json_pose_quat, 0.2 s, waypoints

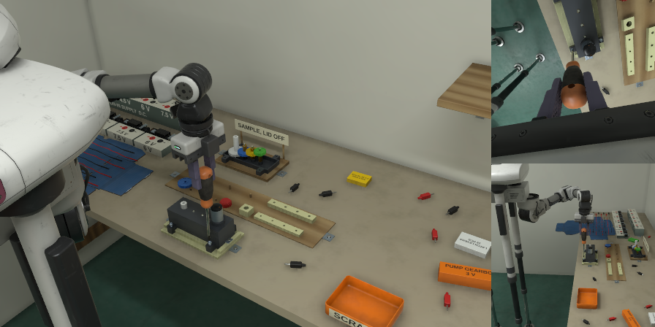R 570 -81 214, -1 -1 -100, 97 -22 0, 31. Camera -229 -677 892, 72 44 -55, 49 -87 -6
{"arm": {"position": [0.570, -0.081, 0.214], "rotation": [0.001, 0.782, 0.623, -0.005], "gripper": 0.031}}

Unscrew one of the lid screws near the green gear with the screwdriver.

{"arm": {"position": [0.567, -0.081, 0.214], "rotation": [0.000, 0.920, 0.392, -0.005], "gripper": 0.022}}
